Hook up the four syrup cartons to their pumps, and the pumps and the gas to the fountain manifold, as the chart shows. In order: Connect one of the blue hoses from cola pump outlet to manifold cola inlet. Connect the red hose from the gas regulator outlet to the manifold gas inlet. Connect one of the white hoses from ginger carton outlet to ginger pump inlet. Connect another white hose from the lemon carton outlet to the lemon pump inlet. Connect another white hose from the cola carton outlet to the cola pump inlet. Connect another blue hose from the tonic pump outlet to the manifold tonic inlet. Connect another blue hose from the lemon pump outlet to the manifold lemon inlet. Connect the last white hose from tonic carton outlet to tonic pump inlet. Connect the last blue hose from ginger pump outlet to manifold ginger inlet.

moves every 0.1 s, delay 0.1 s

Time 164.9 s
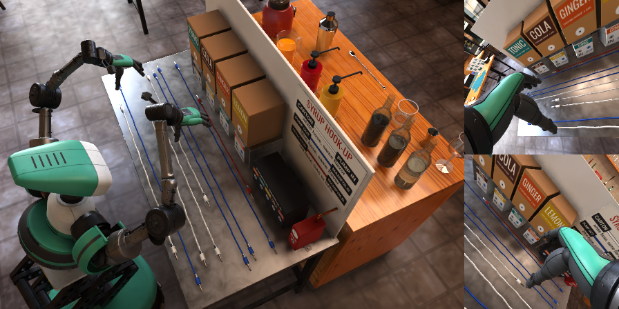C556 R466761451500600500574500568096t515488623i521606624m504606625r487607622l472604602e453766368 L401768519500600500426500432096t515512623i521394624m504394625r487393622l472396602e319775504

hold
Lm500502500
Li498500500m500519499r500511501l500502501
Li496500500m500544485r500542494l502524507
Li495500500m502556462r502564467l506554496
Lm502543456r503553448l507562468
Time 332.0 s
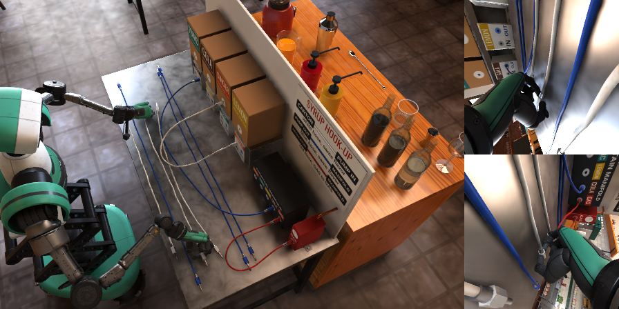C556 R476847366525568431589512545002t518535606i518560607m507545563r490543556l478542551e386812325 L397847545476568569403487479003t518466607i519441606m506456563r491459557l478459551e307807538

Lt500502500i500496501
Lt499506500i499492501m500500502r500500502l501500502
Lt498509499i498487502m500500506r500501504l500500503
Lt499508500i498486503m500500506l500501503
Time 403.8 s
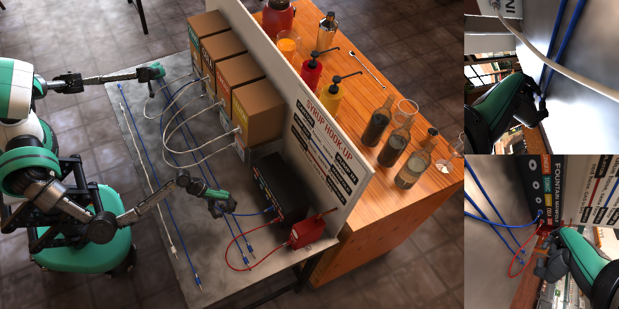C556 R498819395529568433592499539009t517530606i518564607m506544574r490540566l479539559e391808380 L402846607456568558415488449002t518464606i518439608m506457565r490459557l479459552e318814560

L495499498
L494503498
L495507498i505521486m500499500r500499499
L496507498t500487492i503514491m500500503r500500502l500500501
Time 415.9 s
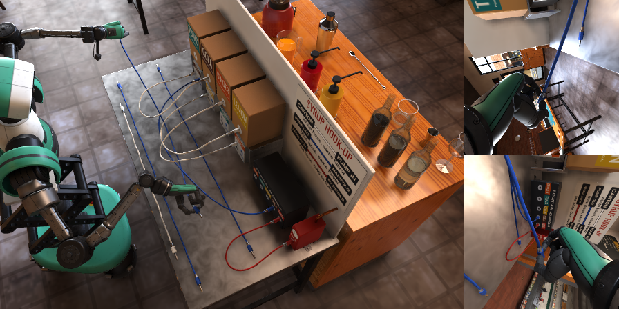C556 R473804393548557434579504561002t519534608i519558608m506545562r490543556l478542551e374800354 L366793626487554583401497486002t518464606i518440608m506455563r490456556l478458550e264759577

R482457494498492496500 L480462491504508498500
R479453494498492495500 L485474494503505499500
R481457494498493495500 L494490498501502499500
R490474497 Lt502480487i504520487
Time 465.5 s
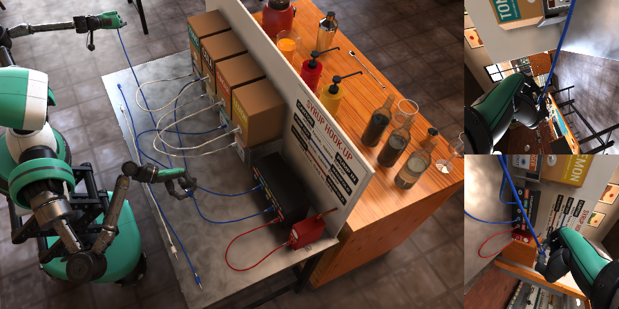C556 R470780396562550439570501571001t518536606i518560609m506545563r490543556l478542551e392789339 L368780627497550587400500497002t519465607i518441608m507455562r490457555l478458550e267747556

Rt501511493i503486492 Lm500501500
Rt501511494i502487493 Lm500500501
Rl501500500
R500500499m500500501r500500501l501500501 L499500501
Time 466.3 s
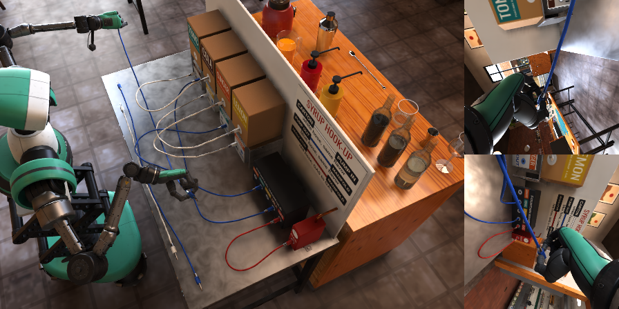C556 R470780395562550439570501571002t518535607i518559609m506545563r490543556l478542551e392789339 L368780627497550587400500496003t519465607i518441608m507454563r490457555l478458550e268747556

hold
hold
hold
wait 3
B496500500
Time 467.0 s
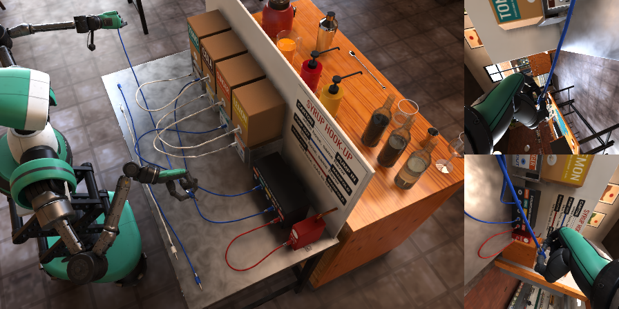C556 R470780395562550439570501571002t518535607i518559609m506545563r490543556l478542551e392789339 L368780627497550587400500496003t519465607i518441608m507454563r490457555l478458550e267747555

B486500500
B472500500
B459500500
B450501500
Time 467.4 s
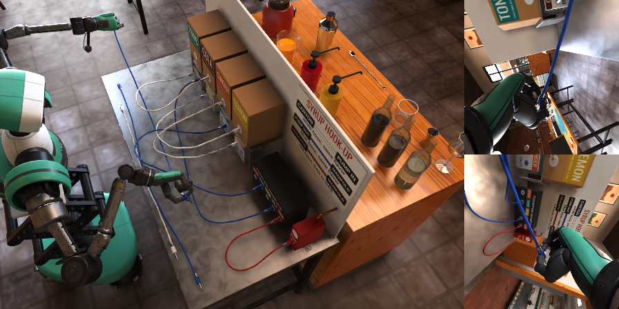C556 R464781392561550439570501571002t518535607i518559609m506545563r490543556l478542551e386789336 L362781624496550587400499496003t519465607i518441608m507454563r490457555l478458550e262747553

B444501500
B442500499
B444500499
B451501500
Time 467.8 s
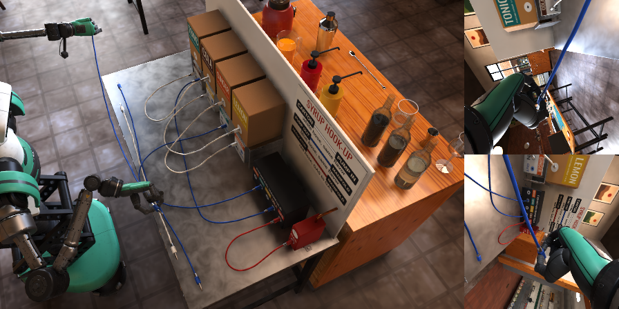C556 R440779382562550439570501571002t518535607i518559609m506545563r490543556l478542551e364789327 L338780614497550587400500497003t518465607i518441608m507454563r490457555l478458550e240747543

B462500500
Rt501512492i502489494 B475500500
B489500500
hold
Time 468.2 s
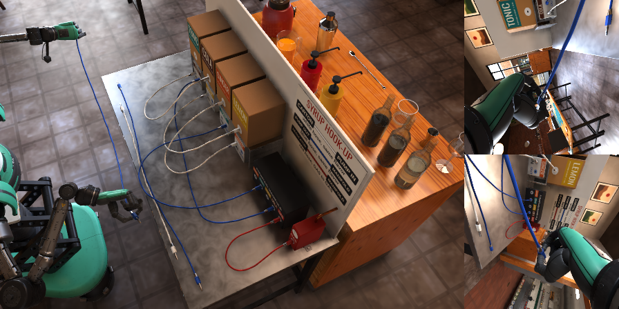C556 R426779376562550439570500571002t518535607i518559609m506545563r490543556l478542551e349789320 L324779608497549587400500497003t518465607i518441608m507454563r490457555l478458550e225747537

hold
hold
hold
hold
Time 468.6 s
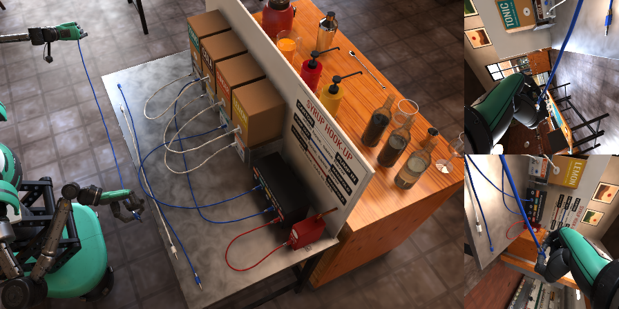C556 R427780376561550439570501571002t518535607i518559609m506545563r490543556l478542551e349789320 L326780608497550587400500497003t518465607i518441608m507454563r490457555l478458550e225747536

hold
hold
hold
hold
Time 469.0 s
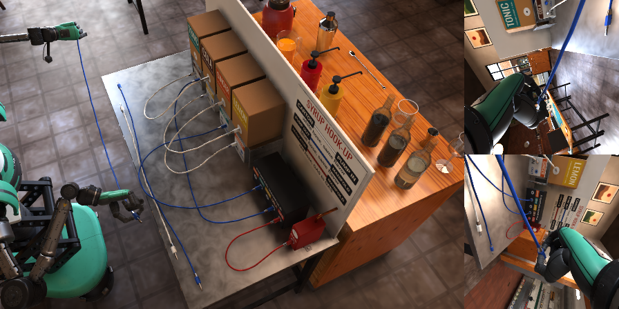C556 R427780376561550439570501571002t518535607i518559609m506545563r490543556l478542551e348789319 L325780608497550587400500497003t518465607i518441608m507454563r490457555l478458550e224747536

hold
hold
R500500500
hold
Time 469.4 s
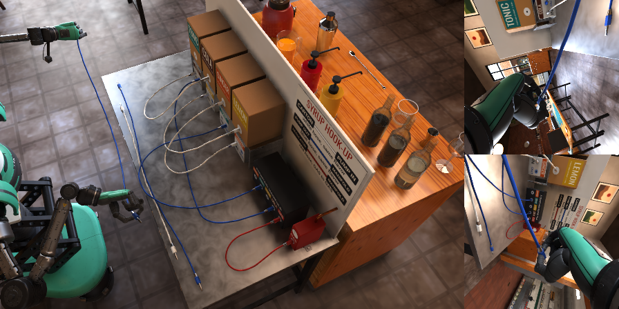C556 R427780376561550439570501571002t518535607i518559609m506545563r490543556l478542551e348789319 L325780608497550587400500497003t518465607i518441608m507454563r490457555l478458550e224747536

hold
hold
hold
hold
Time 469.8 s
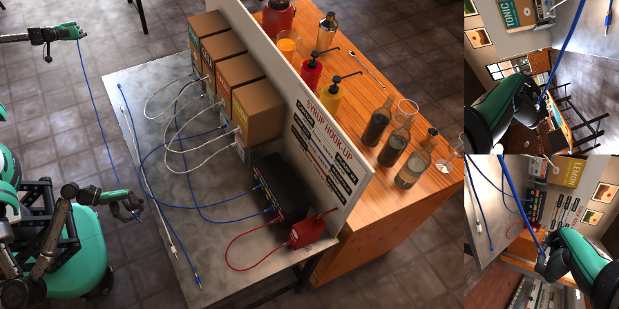C556 R427780376561550439570501571002t518535607i518559609m506545563r490543556l478542551e348789319 L325780608497550587400500497003t518465607i518441608m507454563r490457555l478458550e224747536

hold
hold
hold
hold
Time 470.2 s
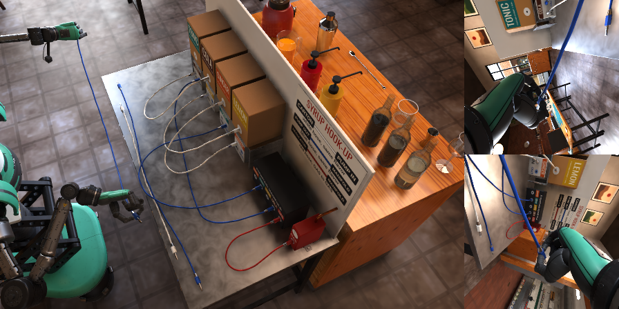C556 R427780376561550439570501571002t518535607i518559609m506545563r490543556l478542551e348789319 L325780608497550587400500497003t518465607i518441608m507454563r490457555l478458550e224747536

hold
hold
hold
hold
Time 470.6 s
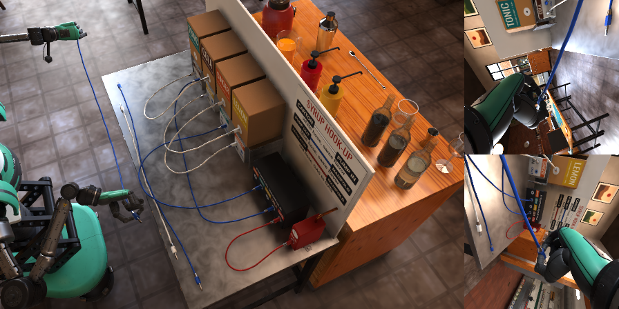C556 R427780376561550439570501571002t518535607i518559609m506545563r490543556l478542551e348789319 L325780608497550587400500497003t518465607i518441608m507454563r490457555l478458550e224747536

hold
B502499500
B506497500
B511494500
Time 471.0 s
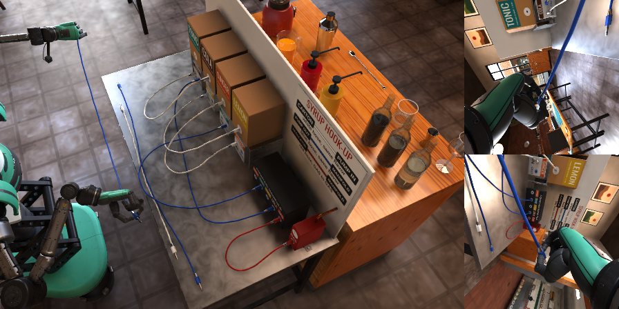C556 R427779376562550439570501571002t518535607i518559609m506545563r490543556l478542551e349789319 L325780608497550587400500497003t518465607i518441608m507454563r490457555l478458550e225747536

B516492500
B521489500
B526486500
B531484500
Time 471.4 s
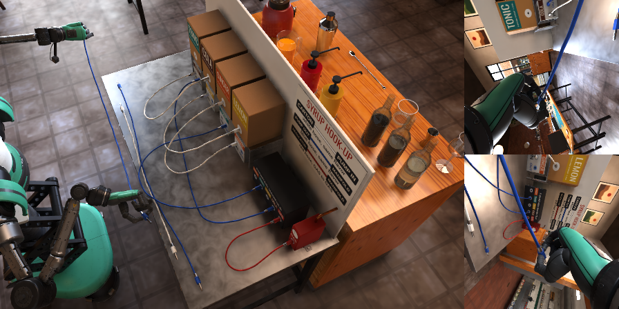C556 R436780376562550439570501571002t518535607i518559609m506545563r490543556l478542551e356789319 L334780608497550587400500497003t518465607i518441608m507454563r490457555l478458550e232747536

B535482500
B538480500
B540479500
B542479500
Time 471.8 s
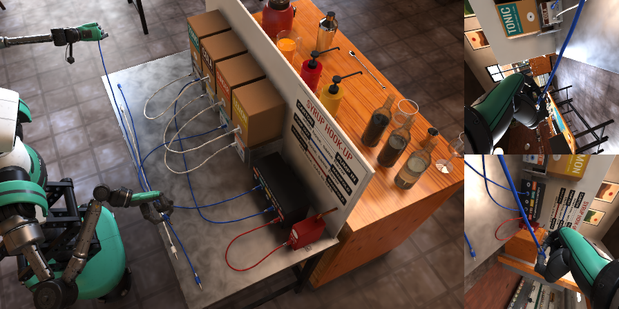C556 R451780375562550439570501571002t518535607i518559609m506545563r490543556l478542551e373789318 L350780607497550587400500497003t518465607i518441608m507454563r490457555l478458550e249747535

B543478500
B543477500
B542478500
B541479499
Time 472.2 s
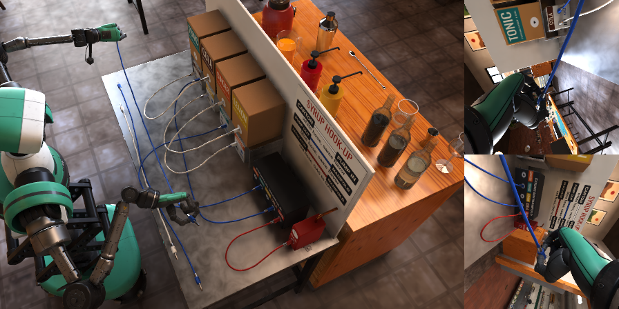C556 R475780373561550439570501571002t518535607i518559609m506545563r490543556l478542551e394789317 L373780605497550587400500497003t518465607i518441608m507454563r490457555l478458550e270747534

B539480499
B537481500
B534482500
B529484500
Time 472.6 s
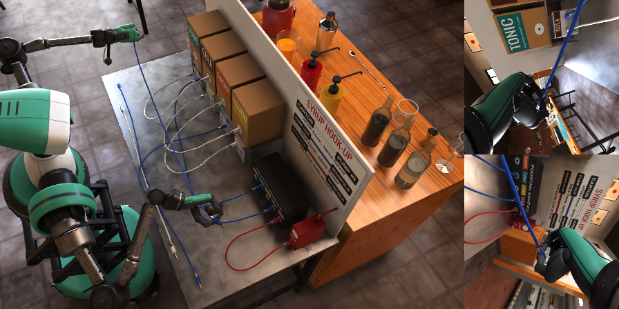C556 R494780372561550439570501571002t518535607i518559609m506545563r490543556l478542551e413789316 L392780604497550587400500497003t518465607i518441608m507454563r490457555l478458550e289747533

B525487500
B520490500
B515493500
B509495500
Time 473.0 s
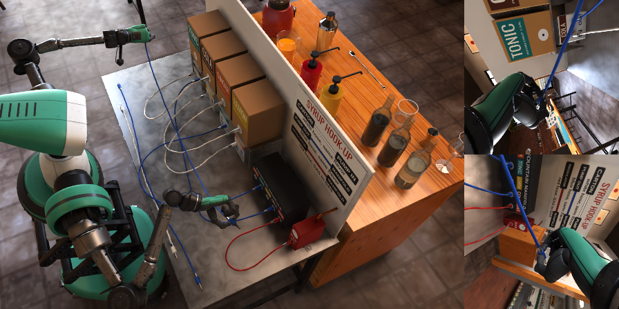C556 R506780371561550439570501571002t518535607i518559609m506545563r490543556l478542551e426789315 L404780603497550587400500497003t518465607i518441608m507454563r490457555l478458550e302747532

Rt500513492i502489495
hold
hold
hold
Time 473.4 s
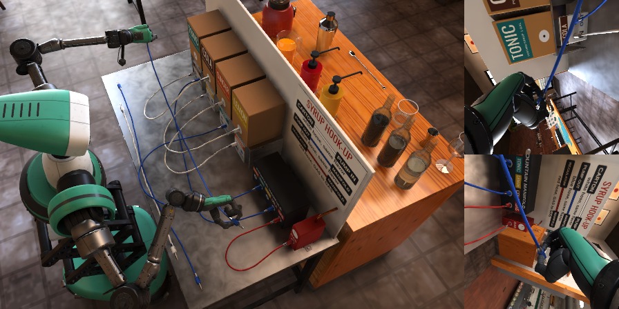C556 R507780371561550439570501571002t517535607i518560609m506545563r490543556l478542551e428789315 L405780603497550587400500497003t518465607i518441608m507454563r490457555l478458550e305747532

hold
hold
hold
hold
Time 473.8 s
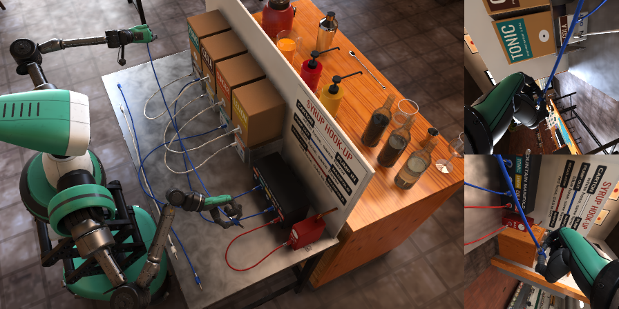C556 R507780371561550439570501571002t517535607i518560609m506545563r490543556l478542551e428789315 L406780603497550587400500497003t518465607i518441608m507454563r490457555l478458550e305747532

hold
L500500500
hold
hold
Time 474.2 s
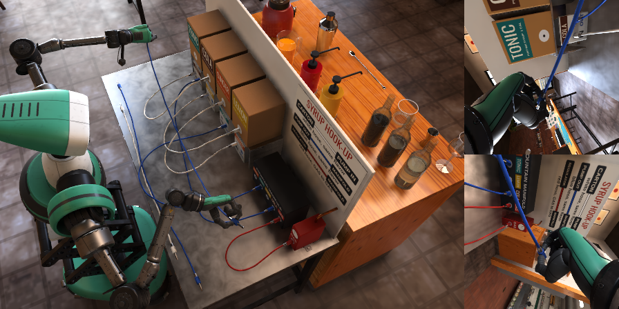C556 R507780371561550439570501571002t517535607i518560609m506545563r490543556l478542551e428789315 L405780603497550587400500497003t518465607i518441608m507454563r490457555l478458550e305747532

hold
R499499512499493501500 L509496488496507501500
R499500524499486503500 L519494477492514501500
R499500528499483503500t502514491i502488494 L523493473491516501500t500488493i502511494
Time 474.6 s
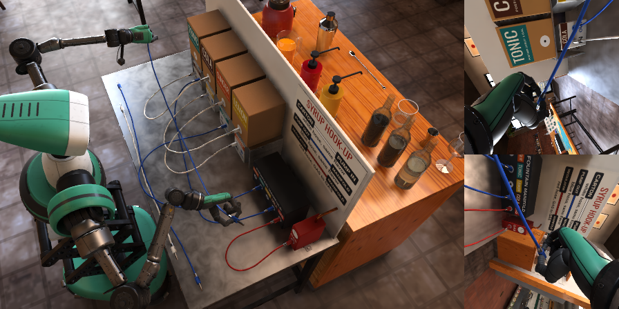C556 R507780375565550443565502576002t517535607i518560609m506545563r490543556l478542551e429789315 L408779600503553585400499504003t518465607i518441608m507454563r490457555l478458550e305746531

R499501528499482503500t503516489i503486492 L524493474491516501500t500486491i502513492
R500503527499482503500t503518488i503484491 L524494474490517501500t501484490i503515491
R501506525499483503500t504520486i504482489 L525494474490517501500t502481488i504517489
R502511523499483504500t504521485i503479487 L527497473490517501500t502479487i504518488
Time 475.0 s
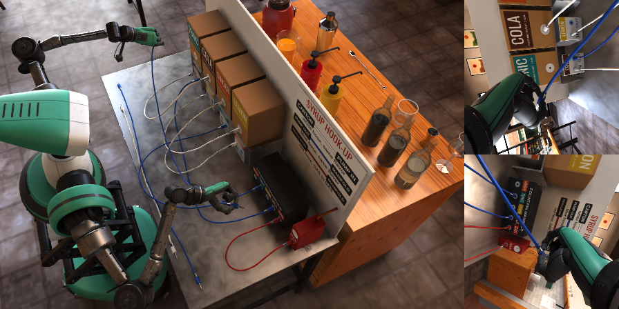C556 R507781386574552458546506588002t517536606i520560609m506545563r490543556l478542551e431790317 L418777589519563576403499525003t518465607i518441608m507454563r490457555l478458550e307746533

R503514520499483504500t504523483i503478485 L530500474490517501500t502478485i504520486
R503516515499485503500 L529503478492514501500
R503516511500487502500 L525505483493511501500t503478485e537569519
R503515509500488502500t503522484i504479487 L523506485494510501500t503479486e545564513
